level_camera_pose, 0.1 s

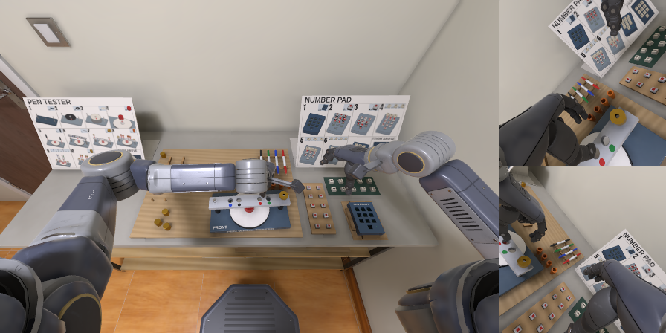R 256 464 330, 0 100 0, -37 0 93, 96, tips 15 -12 123, 21 106 124, 4 106 125, -13 107 122, -28 104 102. L 51 534 336, 1 100 0, -29 0 -96, 42, tips 15 -18 124, 24 -75 125, 6 -75 125, -10 -40 66, -21 -39 60. Base. Head 0 52. Camera 674, 0 79 62, 100 0 0
R564616333500600500463500593096t500500500i500500500m500500500r500500500l500500500 L513634334501600500471500404042t500500500i500500500m500500500r500500500l500500500 B500500500 E500500

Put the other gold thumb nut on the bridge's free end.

L500635338501600500471500404042
